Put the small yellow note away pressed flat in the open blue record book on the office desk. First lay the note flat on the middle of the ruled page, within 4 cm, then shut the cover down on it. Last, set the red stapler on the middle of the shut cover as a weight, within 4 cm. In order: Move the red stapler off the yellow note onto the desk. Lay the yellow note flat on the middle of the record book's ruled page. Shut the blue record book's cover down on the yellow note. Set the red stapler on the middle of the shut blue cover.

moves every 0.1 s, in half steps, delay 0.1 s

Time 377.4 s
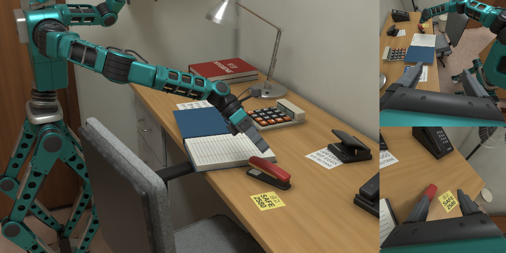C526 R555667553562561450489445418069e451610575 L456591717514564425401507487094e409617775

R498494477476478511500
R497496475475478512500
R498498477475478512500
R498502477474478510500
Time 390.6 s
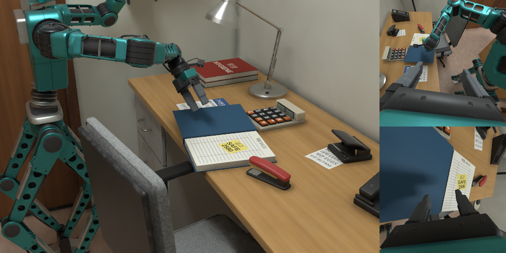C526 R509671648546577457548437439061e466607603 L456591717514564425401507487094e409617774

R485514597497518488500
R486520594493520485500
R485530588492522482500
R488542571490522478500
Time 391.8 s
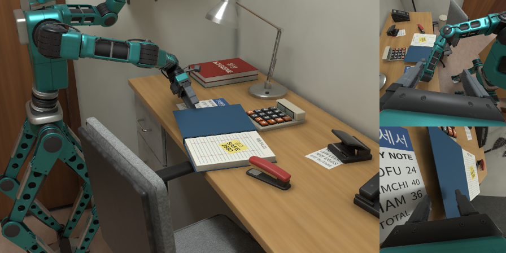C526 R505686675546561435512424436061e463623645 L456591717514564425401507487094e409617774

R511502462
R513498457502502499500
R510490460505502496500
R505468472513506490500e515464451
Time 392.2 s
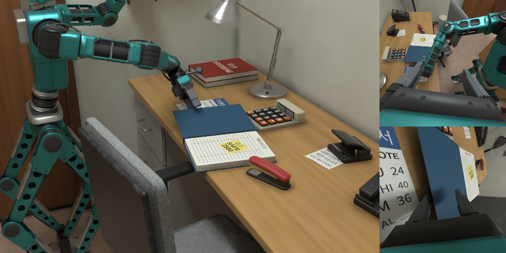C526 R507685667546562436510425435061e466621636 L456591717514564425401507487094e409617774

R501448482522510486500e516448453
R501442484526512484500e513448452
R500444480527512483500e508462441
R500446476527514483500e504470437
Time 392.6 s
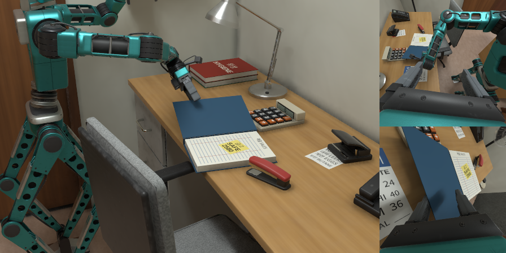C526 R507673663549567445496438421061e469611624 L456591717514564425401507487094e409617774

R500446471528516485500
R498448468531516486500
R498448461531516486500
R496450453529516487500
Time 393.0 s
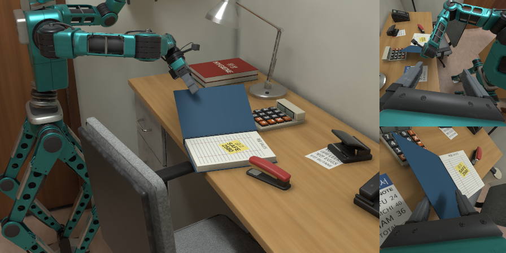C526 R506661655552573456480460411061e468605608 L456591717514564425401507487094e409617774

R495452445527518488500
R492456435527518488500
R492458429529518487500
R492464425529518487500
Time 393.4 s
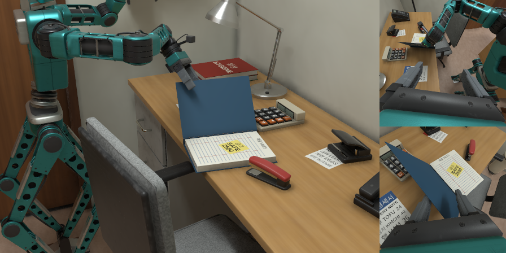C526 R505651641554577466465484408061e461602588 L456591717514564425401507487094e409617774

R497470422527516488500
R504480417530514489500
R510490412533514490500
R516502409531514490500
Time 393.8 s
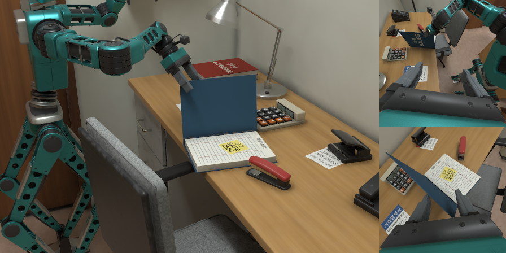C526 R505646623558578477454509412061e445603567 L456591717514564425401507487094e409617774

R518516410529512491500
R518532415532510492500
R515544418532510494500
R513556426531510495500
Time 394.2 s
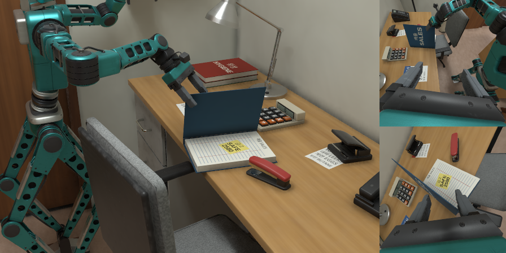C526 R509652603561578491447533422061e425604554 L456591717514564425401507487094e409617774

R511564433531510495500
R510572440531510495500
R509578448530510497500
R510580458530510499500
